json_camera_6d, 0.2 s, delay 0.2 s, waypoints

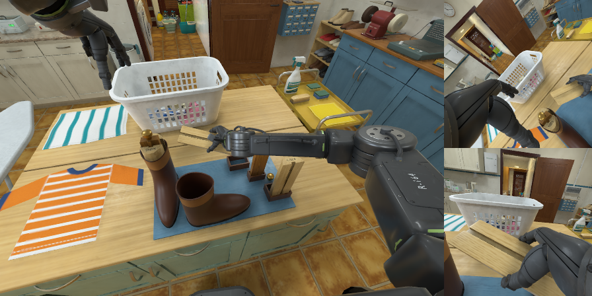R -43 -22 666, -57 42 70, 10 -81 57, 65, tips 13 3 105, 20 85 106, 4 77 105, -8 36 47, -18 35 43. L -214 -154 363, 0 67 74, 4 74 -67, 81, tips 13 11 103, 20 -89 104, 5 -90 105, -9 -33 55, -18 -32 51. Base. Head -6 48. Camera 716, 0 -67 -74
{"right": {"position": [-0.043, -0.022, 0.666], "rotation": [-0.816, -0.396, -0.422, 0.099, -0.814, 0.572], "gripper": 0.065, "thumb": [0.013, 0.003, 0.105], "index": [0.020, 0.085, 0.106], "middle": [0.004, 0.077, 0.105], "ring": [-0.008, 0.036, 0.047], "little": [-0.018, 0.035, 0.043]}, "left": {"position": [-0.214, -0.154, 0.363], "rotation": [0.999, -0.033, 0.031, 0.045, 0.744, -0.667], "gripper": 0.081, "thumb": [0.013, 0.011, 0.103], "index": [0.020, -0.089, 0.104], "middle": [0.005, -0.090, 0.105], "ring": [-0.009, -0.033, 0.055], "little": [-0.018, -0.032, 0.051]}, "base": [0.000, 0.000, 0.000], "head": [-0.099, 0.837]}

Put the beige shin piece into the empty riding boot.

{"right": {"position": [-0.025, -0.066, 0.601], "rotation": [-0.648, -0.539, -0.539, 0.321, -0.834, 0.448], "gripper": 0.051, "thumb": [0.014, 0.031, 0.102], "index": [0.020, 0.074, 0.108], "middle": [0.005, 0.063, 0.104], "ring": [-0.008, 0.035, 0.047], "little": [-0.018, 0.034, 0.043]}, "left": {"position": [-0.215, -0.154, 0.363], "rotation": [0.999, -0.033, 0.030, 0.044, 0.738, -0.673], "gripper": 0.081, "thumb": [0.013, 0.010, 0.103], "index": [0.020, -0.089, 0.104], "middle": [0.005, -0.090, 0.105], "ring": [-0.009, -0.034, 0.055], "little": [-0.017, -0.032, 0.051]}, "base": [0.000, 0.001, 0.000], "head": [-0.082, 0.830]}
